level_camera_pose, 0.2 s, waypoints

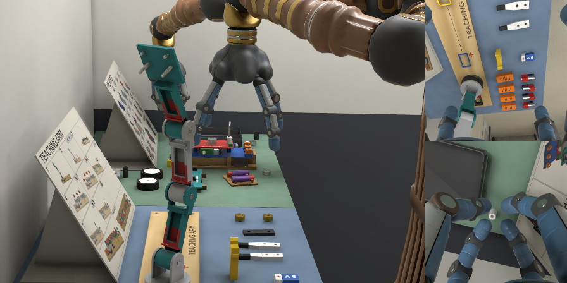R -127 544 2356, 12 99 -1, -84 11 53, 26, tips 0 -23 179, 23 0 179, 0 23 179, -22 0 178. L 62 365 1417, 0 100 1, 79 0 61, 195, tips 0 110 179, 110 0 179, 0 -110 179, -110 0 179. Base. Camera 652, 1 27 96, 100 -2 0
R468636839512599499416511553026t500500500i500500500m500500500r500500500 L515591604500600501579500561195t500500500i500500500m500500500r500500500 B500500500

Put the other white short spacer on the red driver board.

R462640848511599500427509567026t500501500
